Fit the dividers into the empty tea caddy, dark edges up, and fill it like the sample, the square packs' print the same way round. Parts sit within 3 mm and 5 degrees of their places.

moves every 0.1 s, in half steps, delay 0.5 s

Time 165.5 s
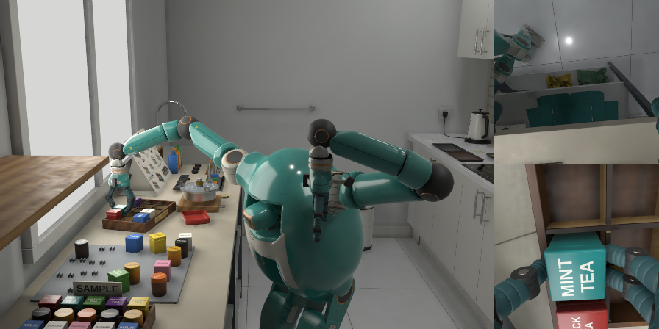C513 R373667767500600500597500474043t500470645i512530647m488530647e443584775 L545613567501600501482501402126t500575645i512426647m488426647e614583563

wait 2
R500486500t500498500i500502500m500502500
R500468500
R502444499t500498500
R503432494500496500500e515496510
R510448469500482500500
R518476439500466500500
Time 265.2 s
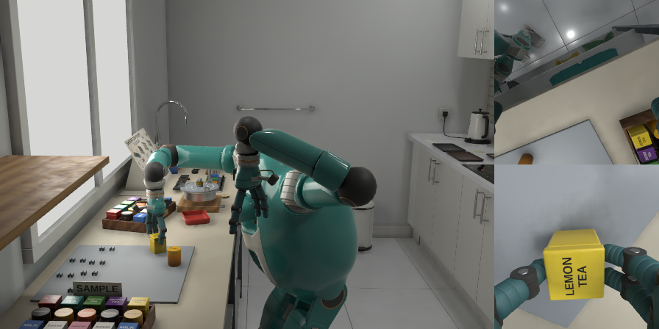C513 R424666684500600500445500584042t500469646i512528647m488528647e425609759 L501613577501600500449501414126t500575645i512426647m488426647e564583550

R499416503e501454502
R500422507499502498500e505454504
R494446529499516498500
R481472562500534500500
R472496595502552499500
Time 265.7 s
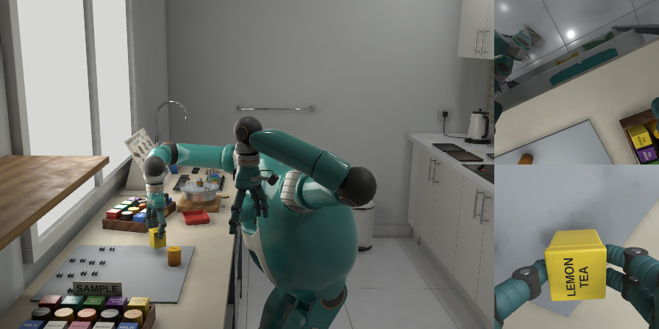C513 R423659684500600500445500584040t500471645i512528646m488528646e425607759 L501613577501600500449501414126t500575645i512426647m488426647e564583550

R465500615502564499500
R463500623500568500500
R464500625501568502500
R464500625503568501500
R461498624502570499500
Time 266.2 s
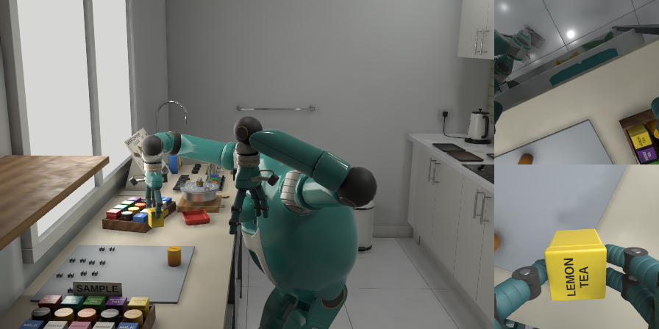C513 R422645690500600500456500590040t500471645i512528646m488528647e427598765 L501613577501600501449501414126t500575645i512426647m488426647e564583550

R461498624500570500500
R461500624501568502500
R463500623503568501500
R463500623502568499500
R463498623500568500500
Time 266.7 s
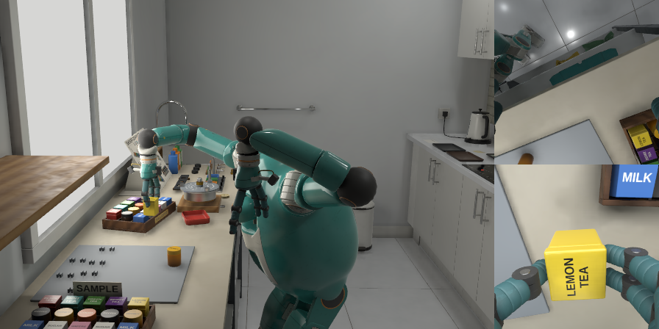C513 R411645726500600500523500597040t500471645i512528646m488528647e444593790 L501613577501600500449501414126t500575645i512426647m488426647e564583550

R463500623500570500500
R461500624503570501500
R463500623503568501500
R463500623500568500500
R464500621500568500500
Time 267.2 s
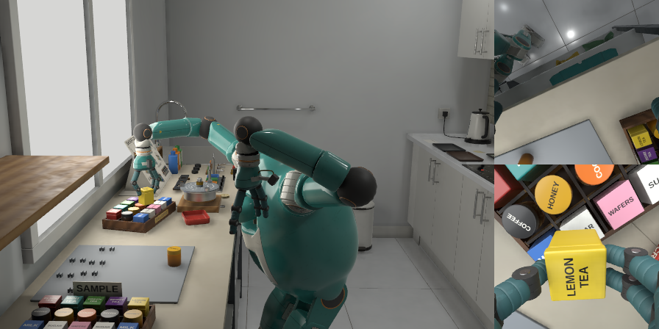C513 R400645760500600499577500564040t500471645i512528646m488528647e460588801 L501613577501600500449501414126t500575645i512426647m488426647e564583550

R467506607502560499500
R474514582503546501500
R483530549501528502500e484510493
R491548521501512502500e492508498
R498552504e496506500
